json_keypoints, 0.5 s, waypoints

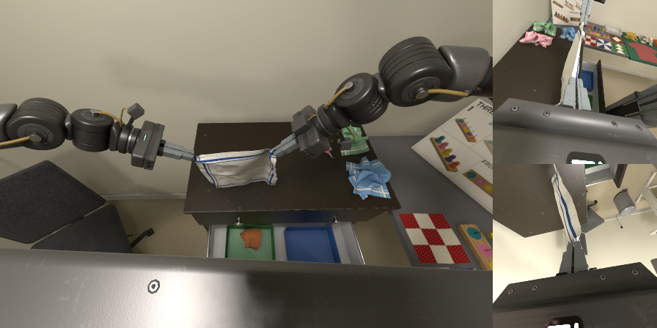R 421 -70 657, -4 64 -77, -100 -6 0, 2. L 405 168 648, 6 -88 -47, -100 -7 0, 2. Base. Camera 120 3 1054, 54 2 -84, 4 -100 0
{"right": {"points": [425.4, -146.7, 749.7, 431.8, -69.5, 657.4, 410.2, -70.8, 657.3]}, "left": {"points": [398.6, 274.0, 704.0, 394.4, 167.5, 647.7, 416.0, 169.0, 647.6]}, "base": [0.0, 0.0, 0.000]}

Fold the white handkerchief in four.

{"right": {"points": [453.1, -144.5, 697.4, 458.5, -68.9, 603.9, 438.5, -70.1, 603.9]}, "left": {"points": [426.2, 276.5, 652.2, 422.5, 170.3, 595.7, 442.6, 171.4, 595.8]}, "base": [-0.2, 0.0, 0.000]}
